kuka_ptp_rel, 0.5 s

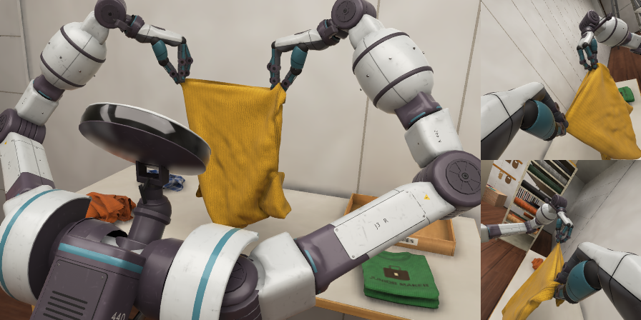R joints 152 47 -59 92 130 -82 -14, 613 -111 1340, 6 30 -95, 17 94 31, 0, tips 21 44 155, 31 63 155, 6 65 156. L joints 151 55 -53 103 107 -86 15, 615 191 1341, 22 -22 -95, -66 68 -31, 0, tips 19 -51 154, 31 -59 154, 6 -65 155. Torso joints 232. Base. Camera -482 -473 1487, 88 37 -30, 40 -92 3

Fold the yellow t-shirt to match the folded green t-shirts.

; hold
